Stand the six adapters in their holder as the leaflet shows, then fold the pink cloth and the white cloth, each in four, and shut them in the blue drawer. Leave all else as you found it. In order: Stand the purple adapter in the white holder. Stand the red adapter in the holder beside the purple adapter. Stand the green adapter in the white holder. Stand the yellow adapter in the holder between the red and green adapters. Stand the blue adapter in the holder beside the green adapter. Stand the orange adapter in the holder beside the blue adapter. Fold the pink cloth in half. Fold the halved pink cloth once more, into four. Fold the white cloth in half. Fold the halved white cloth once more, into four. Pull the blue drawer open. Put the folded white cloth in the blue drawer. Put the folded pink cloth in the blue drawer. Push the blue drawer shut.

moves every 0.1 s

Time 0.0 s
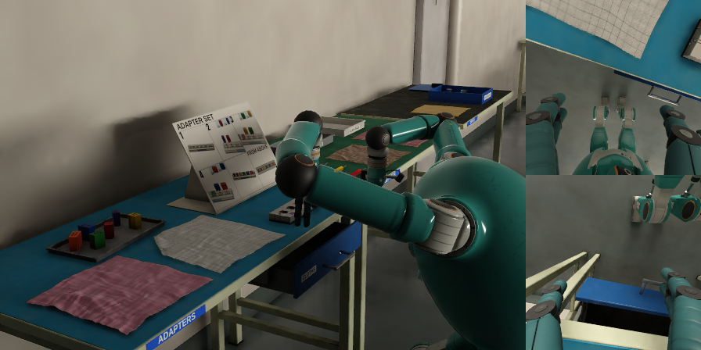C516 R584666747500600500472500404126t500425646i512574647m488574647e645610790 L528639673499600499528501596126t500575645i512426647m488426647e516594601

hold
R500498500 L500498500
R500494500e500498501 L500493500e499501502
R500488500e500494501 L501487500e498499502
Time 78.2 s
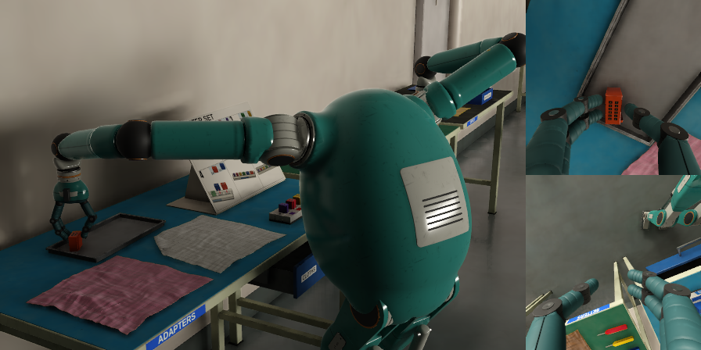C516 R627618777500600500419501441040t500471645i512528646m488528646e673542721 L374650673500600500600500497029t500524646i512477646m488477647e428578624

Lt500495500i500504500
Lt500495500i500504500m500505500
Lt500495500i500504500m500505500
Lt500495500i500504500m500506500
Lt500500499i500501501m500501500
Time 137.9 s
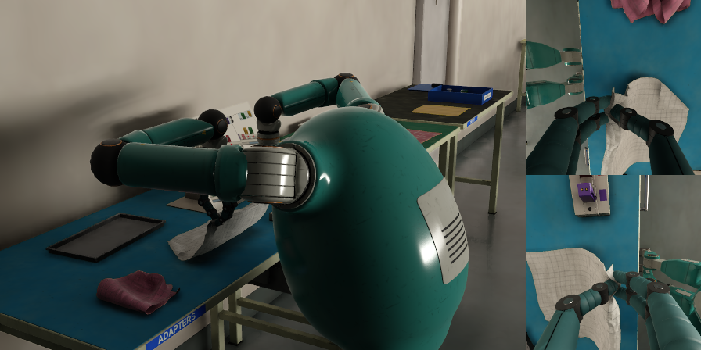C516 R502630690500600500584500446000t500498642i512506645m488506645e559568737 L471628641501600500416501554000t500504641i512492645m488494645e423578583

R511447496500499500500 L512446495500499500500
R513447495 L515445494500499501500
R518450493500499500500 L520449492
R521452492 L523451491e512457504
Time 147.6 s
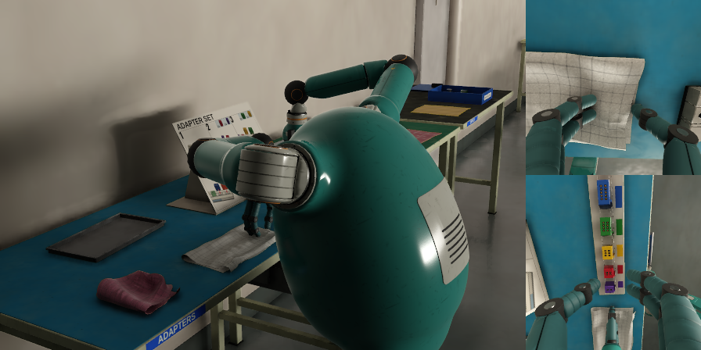C516 R524629738500600500585500448036t500473645i512526647m488526647e596556726 L496658696498600498556503582045t500532645i512470646m488470646e466590630

L497504495t500474492i500519495m500519495
L497503496t500478493i500517496m500517496
L498502497t500486496i500514497m500514497
L498501497t500494500i500508499m500508499
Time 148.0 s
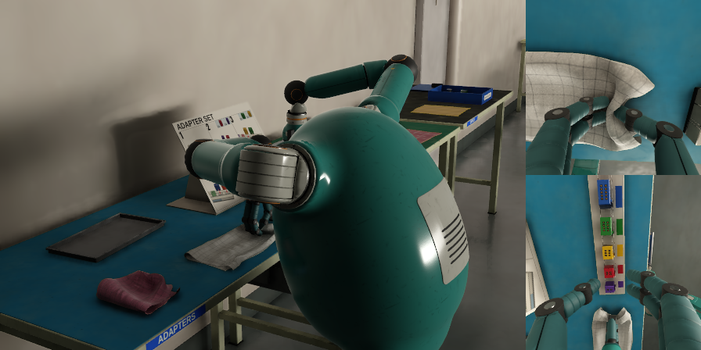C516 R524629738500600500585500448036t500473645i512526647m488526647e596556726 L495659694498600496556504582003t500508638i512488642m488487642e465591629

L499501497t500499502i500504501m500504501
L498501497t500503504i500500502m500500502
L498501497t500503503i500499502m500499502
L498502497t500503503i500497502m500498502
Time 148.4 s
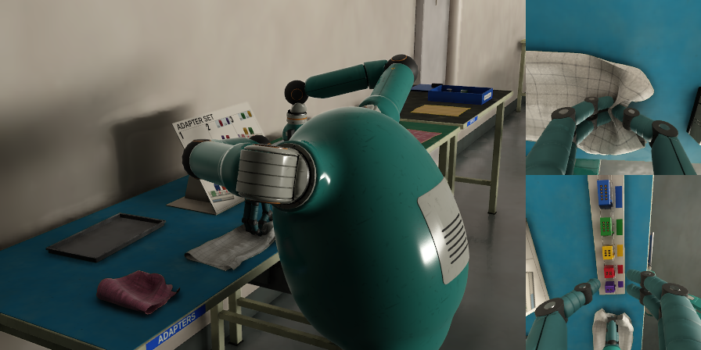C516 R524629738500600500585500448036t500473645i512526647m488526647e596556726 L494659693498600497556504582000t500507641i512492643m488491643e463591629

L498502497t500502502i500499502m500499502
L497503496t500498500i500501500m500502500
L497503496t500495498i500504499m500504499
L497504496t500488495i500509497m500509497
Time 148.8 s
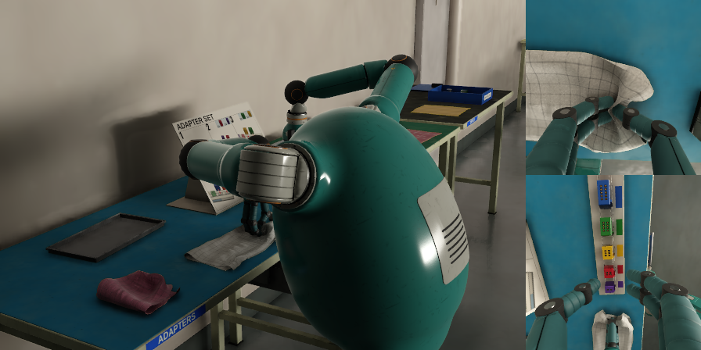C516 R524629738500600500585500448036t500473645i512526647m488526647e596556726 L494659692498600497556504582000t500507641i512493643m488492643e462591628

L497504497t500486493i500510496m500511496
L497503497t500486493i500511496m500511496
L497504496t500486492m500511495
Lt500485492i500511495m500512495
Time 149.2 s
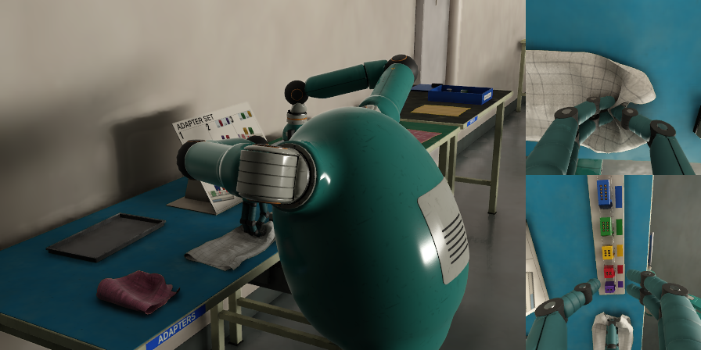C516 R524629738500600500585500448036t500473645i512526647m488526647e596556726 L493659691498600497556504582000t500506641i512494643m488493643e460591627

Li500511495
L499503499
L499501499
L499494499
L499486499
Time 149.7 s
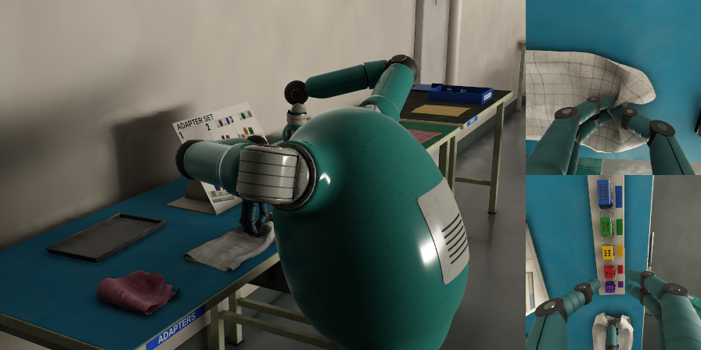C516 R524629738500600500585500448036t500473645i512526647m488526647e596556726 L493658691498600496556504582000t500505641i512494643m488493644e460590627

L498477498i500512495
L497474496t500485492
L496477494
L496482495m500513495
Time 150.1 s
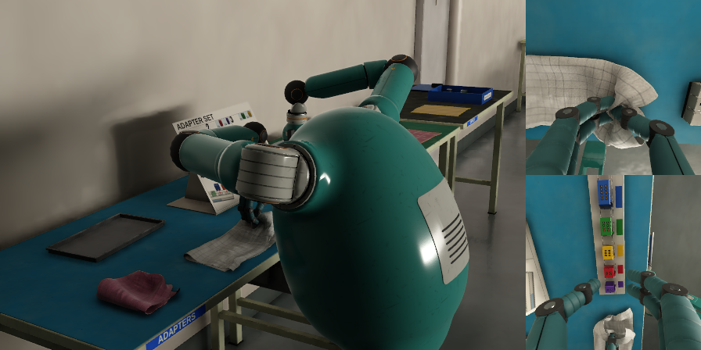C516 R524629738500600500585500448036t500473645i512526647m488526647e596556726 L491648689497600497556504582000t500505642i512494644m488493644e457585626

L498490497m500513494
hold
Lt500484491i500512494m500513494
hold
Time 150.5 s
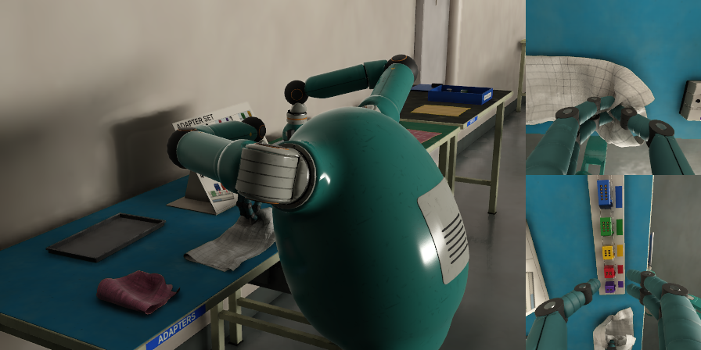C516 R524629738500600500585500448036t500473645i512526647m488526647e596556726 L491646688497600496556504582000t500505642i512494644m488493644e456583625

L501501500
L502505503
L504510505
L504513505
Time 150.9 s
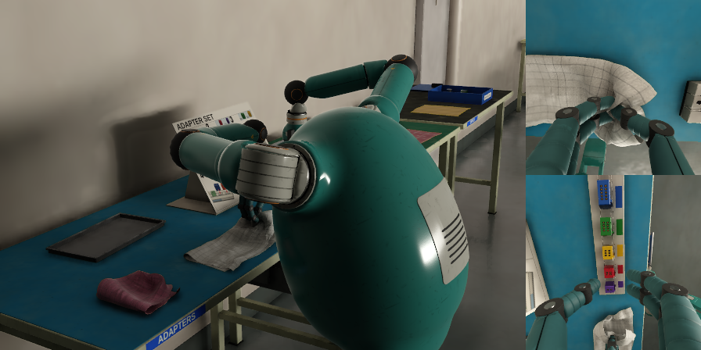C516 R524629738500600500585500448036t500473645i512526647m488526647e596556726 L492648690498600496556505582000t500505642i512494644m488493644e457584626

L503514504
L502515503
L502515503
L502514503
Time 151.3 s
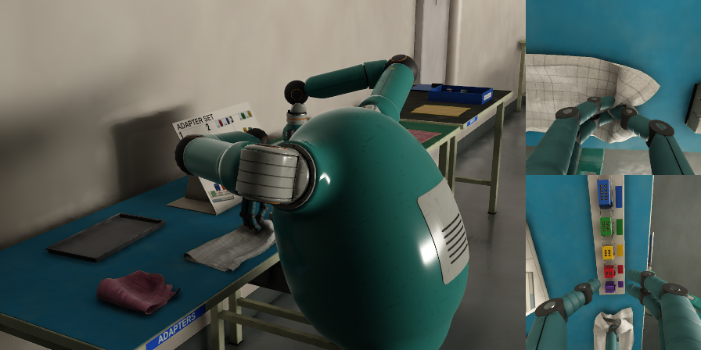C516 R524629738500600500585500448036t500473645i512526647m488526647e596556726 L493655691498600496556505582000t500505642i512494644m488493644e460588627

L501511502
L501506501
hold
L500501500
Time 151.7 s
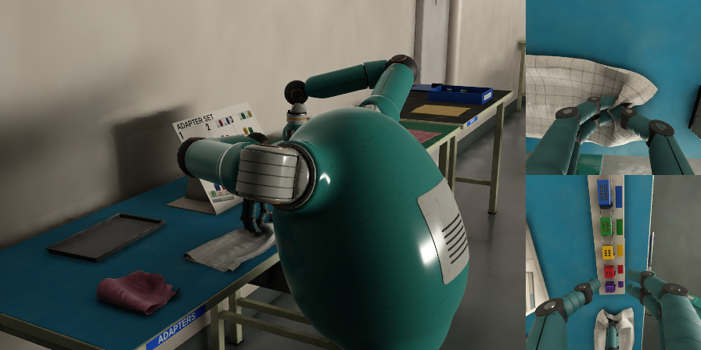C516 R524629738500600500585500448036t500473645i512526647m488526647e596556726 L493657692498600496556505582000t500505642i512494644m488493644e461589628

hold
L500500500
L500498500t500493496i500504497m500505497
L500496500t500510502i500489501m500490501
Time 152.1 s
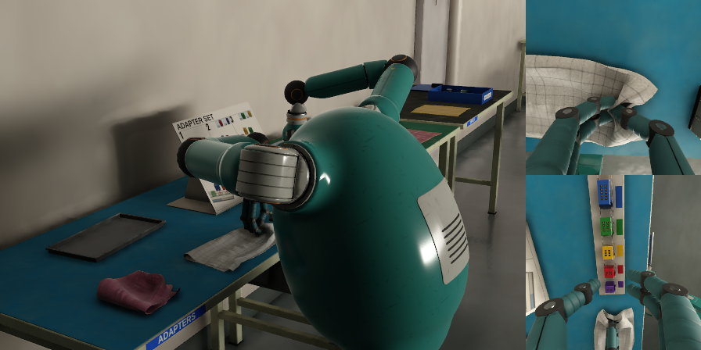C516 R524629738500600500585500448036t500473645i512526647m488526647e596556726 L493657691498600496556504582000t500505642i512494644m488493644e461589628

Lt500522503i500479502m500480502
L500499500t500525504i500478503m500478503
Lt500516502i500486502m500486502
hold
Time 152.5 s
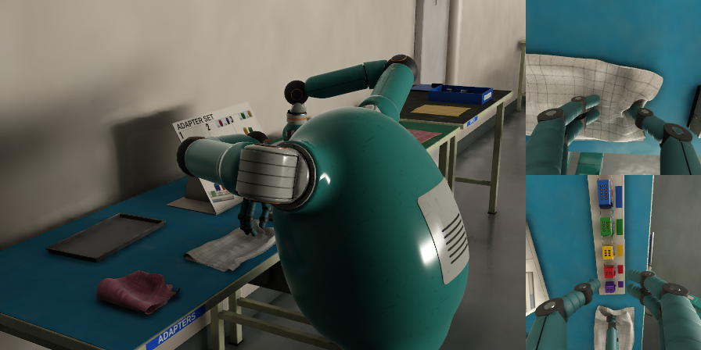C516 R524629738500600500585500448036t500473645i512526647m488526647e596556726 L493656691498600496556504582039t500529645i512473647m488473647e461589628

Lm500499500
L500498500
L500490500
L500480500501500499500
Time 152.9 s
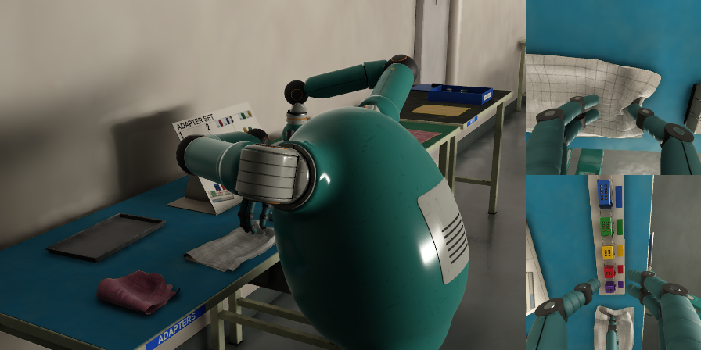C516 R524629738500600500585500448036t500473645i512526647m488526647e596556726 L493653692498600496556504582040t500529645i512472647m488472647e460588628

L499468500502500499500
L499461500502500499500
L500466500502500498500
L500477500
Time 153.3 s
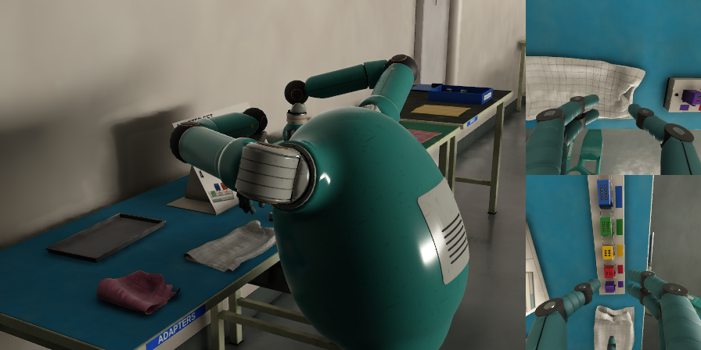C516 R524629738500600500585500448036t500473645i512526647m488526647e596556726 L493639691500600500556500583040t500529645i512472647m488472647e457580626

L500488500
hold
hold
L500500500
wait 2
L503509502t500503500i500496500m500496500
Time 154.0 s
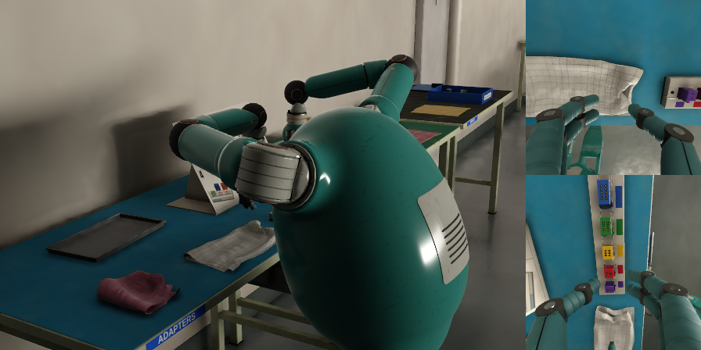C516 R524629738500600500585500448036t500473645i512526647m488526647e596556726 L493637691500600500556500583040t500529645i512472647m488472647e457579626

L505519505499500501500
L509530507498501502500i500497500
L511536508498502502500
L508535506498501501500
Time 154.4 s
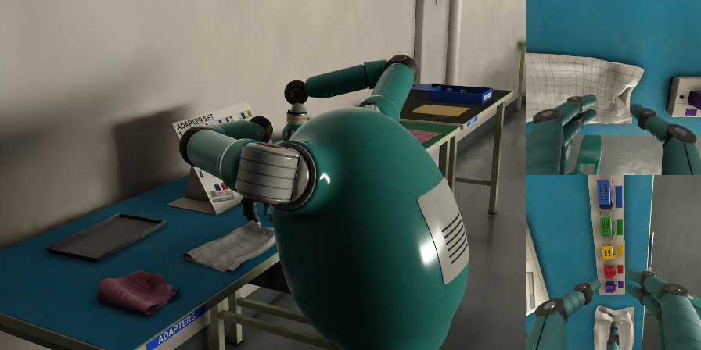C516 R524629738500600500585500448036t500473645i512526647m488526647e596556726 L496648694498600497557504582046t500532645i512469647m488469647e463585630

L504528503
L501518501
L500512500
L500509500
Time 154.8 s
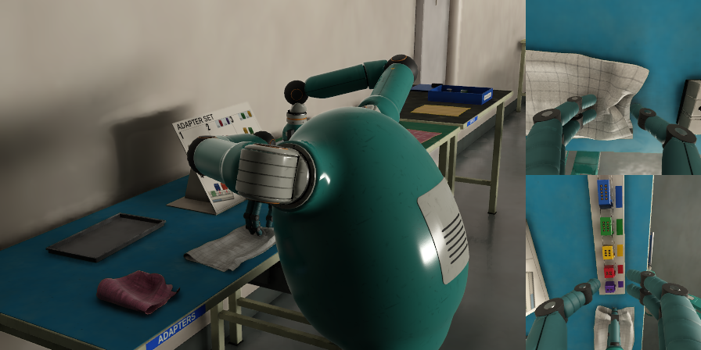C516 R524629738500600500585500448036t500473645i512526647m488526647e596556726 L497657695498600496557504582046t500532645i512469647m488469647e466589630

L500507500
L500505500
L499505499t500502501
hold
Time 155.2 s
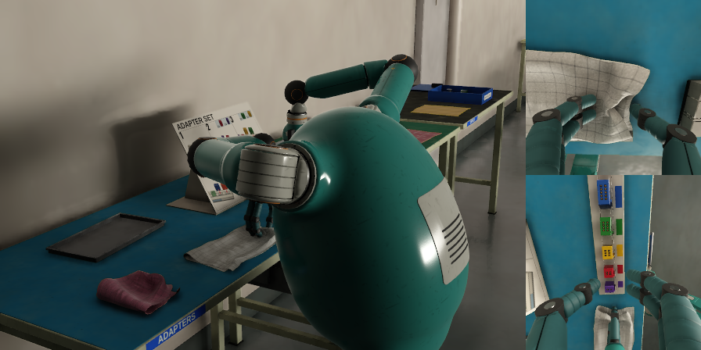C516 R524629738500600500585500448036t500473645i512526647m488526647e596556726 L498658695498600497557503582046t500531645i512468647m488468647e466590630

L499505499499500501500
Lt500499501i500503500m500503500
L499504498t500496499i500504499m500504499
L498504497t500490498i500508498m500509498
